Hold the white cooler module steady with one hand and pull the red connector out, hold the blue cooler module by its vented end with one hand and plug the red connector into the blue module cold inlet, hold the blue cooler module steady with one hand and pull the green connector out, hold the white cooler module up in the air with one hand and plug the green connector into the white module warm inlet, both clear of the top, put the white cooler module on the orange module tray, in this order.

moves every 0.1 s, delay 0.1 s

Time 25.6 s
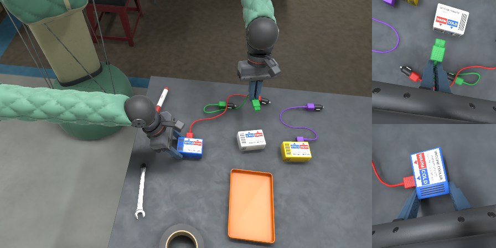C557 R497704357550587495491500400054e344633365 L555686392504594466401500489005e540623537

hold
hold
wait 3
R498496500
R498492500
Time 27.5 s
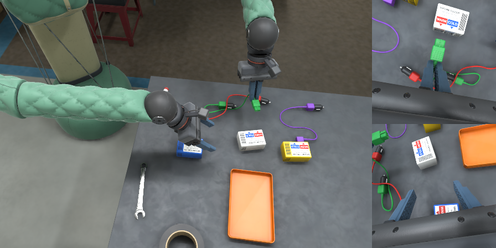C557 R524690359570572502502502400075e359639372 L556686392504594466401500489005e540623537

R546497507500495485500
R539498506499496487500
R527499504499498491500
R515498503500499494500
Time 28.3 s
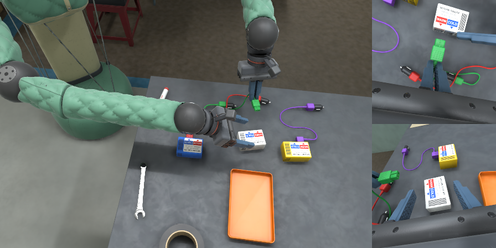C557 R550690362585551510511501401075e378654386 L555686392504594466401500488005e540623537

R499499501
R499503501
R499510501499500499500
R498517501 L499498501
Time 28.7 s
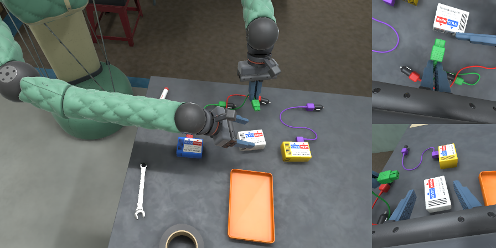C557 R550691363585551509511500401075e379655386 L556686392504594466401500488005e540623537

R498520501
R498518501
R498512501
R498506501
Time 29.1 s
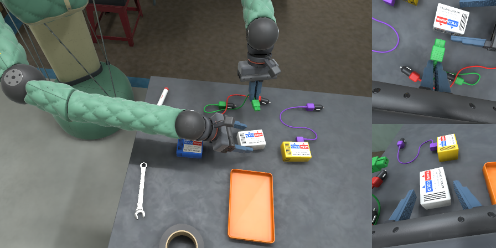C557 R550700363586551509511500401075e379660389 L556686392504594466401500489005e540623537

hold
R498497501 L498497500
hold
hold
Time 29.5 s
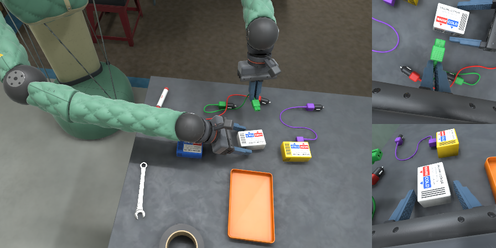C557 R550702363586551509511500401075e380662389 L556686392504594466401500489005e540623537

R498497501500500500460
R498497501500500500460
R498497501500500500460
R498497501500500500460
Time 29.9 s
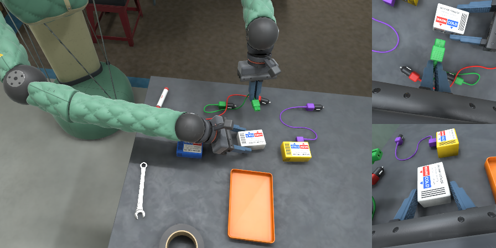C557 R550702363586551509511500401055e380662389 L555686392504594466401500488005e540623537

R498497501500500500490
R498497501500500500490
R498497501500500500490
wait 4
R498494501
R498488501
R498476500 L499498500
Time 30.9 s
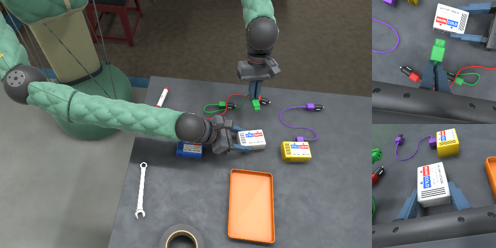C557 R550702363585551510511500401054e380662389 L555686392504594466401500489005e540623537

R498466500 L499498498
R497461500 L499498493
R497464501 L500498489
R498475501 L501498487
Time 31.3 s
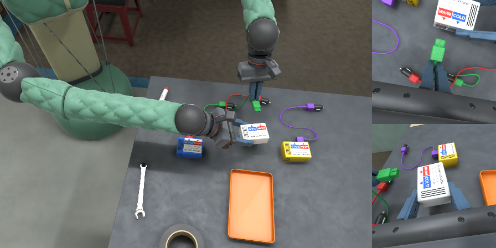C557 R550690362585551509511500401054e378654386 L556686390504594466401500489005e540623535

R499485501 L501498488
L500498491
L499498496
L499498499
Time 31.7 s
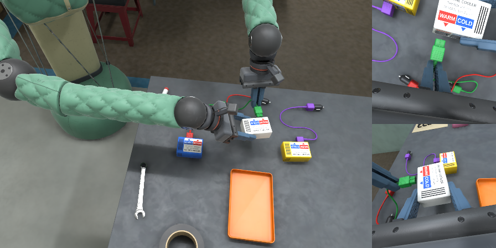C557 R550683362585551510511500401054e378651385 L557686385504594466401500489005e539624530

hold
L498498501501500500500
hold
L499498500
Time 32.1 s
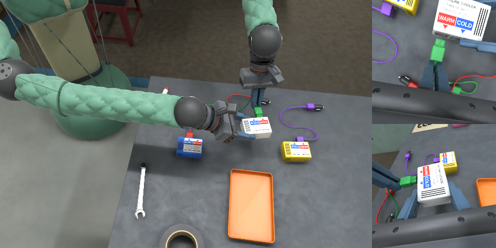C557 R550683362585551510511500401054e378651385 L556686384504594467401500489005e539624529

R498497501
L499498498
L499498496
L498498496
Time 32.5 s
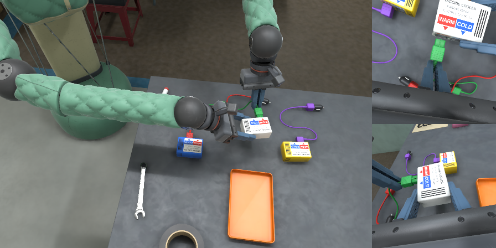C557 R550683362585551510511500401054e378651385 L557686384504594467401500489005e539624528

L498498497
L499497498
L499497498
L498498498
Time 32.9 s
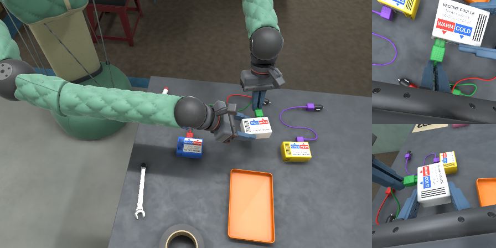C557 R550683362585551510511500401054e378651385 L557686382504594467401500489005e538624527

L499498498
L499498498
L499498497
hold
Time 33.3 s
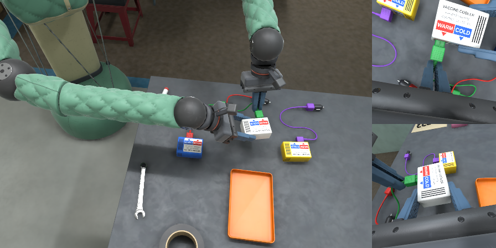C557 R550684362585551509510500401054e378651385 L557686381504594467401500489005e538624526

hold
hold
R498496504 L499498497
R498496505 L499498494
R498496507500499499500 L499498492
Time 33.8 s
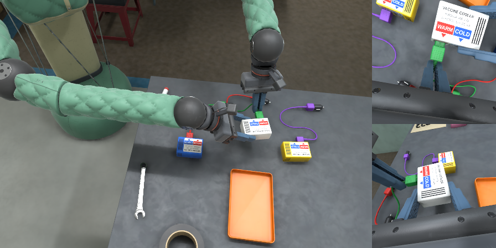C557 R550684362586551508510500400054e378650385 L557686380504595468401500489005e538624525

R498496509 L499498491e495502481
R498496511 L499497492
R498496512 L499496492
hold
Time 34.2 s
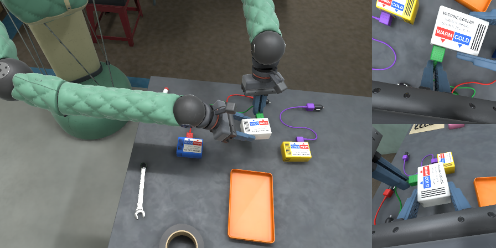C557 R550684362586550506507499400054e377649384 L557686379504595469401500489006e537623522

L498497495
R499496508 L498497499
R499496505 L498497502
R499496502 L498497503
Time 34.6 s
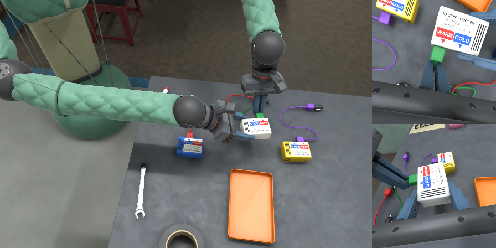C557 R550684362586551507508499400054e377649384 L557686379504595468401500488006e537623523

R499497500 L498497503
L498498501500500500500
R498497500 L498498500
hold
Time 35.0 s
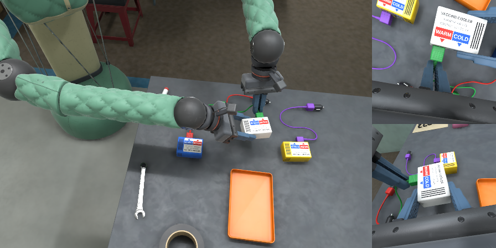C557 R550684362586551510511500401054e378651385 L557686379504594467401500488005e538623524

hold
R498497501
hold
L499498500500500500512
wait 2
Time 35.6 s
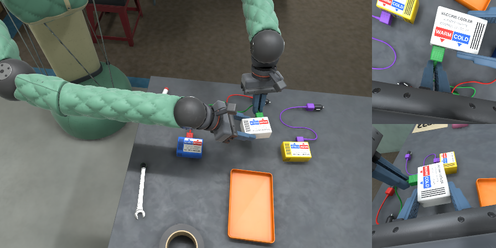C557 R550683362586551509511500401054e378651385 L557686379504594467401500488011e538623524

L498498501
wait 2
L499497501
L498492502
L498486505
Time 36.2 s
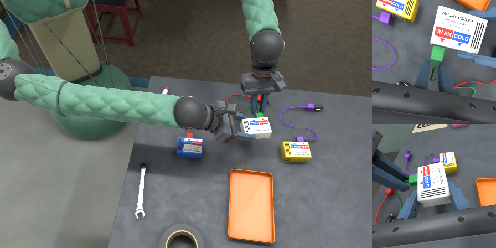C557 R550683362586551509511500401054e378651385 L557686379504594467401500488017e538623524

L498480507
R498496499500501500500 L498477509
R497496491500504500500 L498480511
R496497482500508500500 L497486514
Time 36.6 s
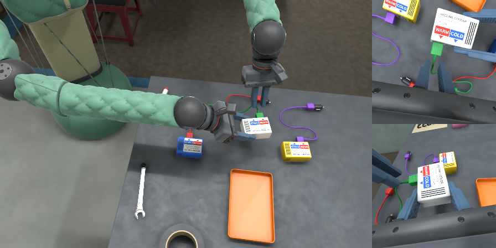C557 R550683362586551509510500401054e378650385 L557679382504594467401500488017e538621527

R495497471500512500500 L496488520e502499508
R493496461499516499500 L496486526e503497515
R492496457499518499500 L496483529e503498518
R491497456500519500500 L496483528e502498519
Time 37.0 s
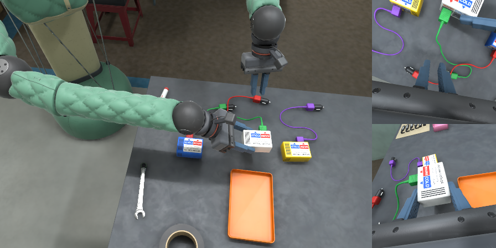C557 R549683349586551494493500400054e377645383 L556674391504594467401500488017e540619536

R491500456500519500500e520491512 L496486524
R491503456500519500500 L496489518
R491510462500516500500 L497493511
R492517471500513500500
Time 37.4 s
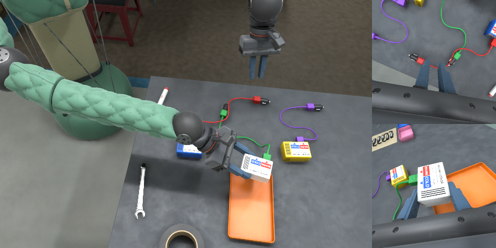C557 R546684329581551470465500406054e380638384 L555668401504594467401500488017e541616546

R493514481499509500500 L499498501
R495507493499505500500
hold
R496498502500501500500
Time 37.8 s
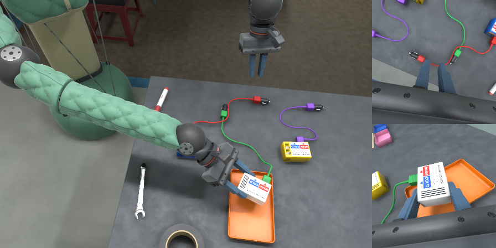C557 R544691319576551459453500412054e385641388 L555668402504594467401500488017e541616547

R496497503
hold
hold
R496499502
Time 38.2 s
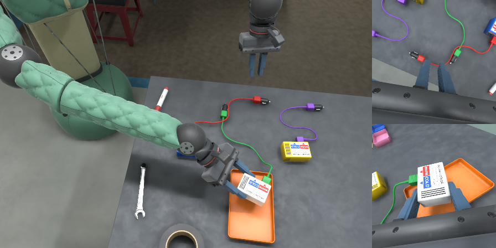C557 R544691319575551459452500412054e385641388 L555668402504594467401500488017e541616547

R496501502
R497506503
R497511503
R496514504 L499498501
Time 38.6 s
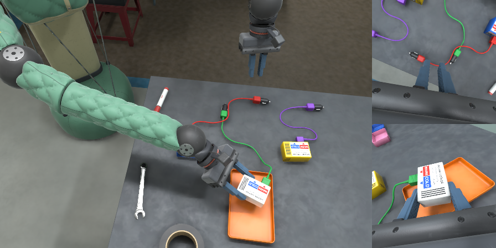C557 R544693319576551459452500412054e385642389 L555668402504594467401500488017e541616547

R496513504
R496509503
R496506504
R495503504
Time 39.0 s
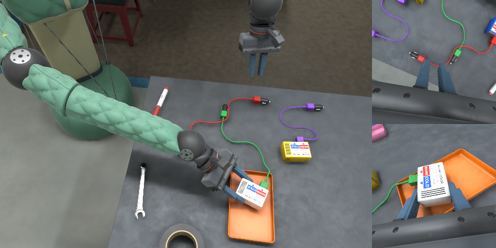C557 R545700319576551459452500412054e387646391 L555668402504594467401500488017e541616547

hold
hold
hold
R496498503500500500510
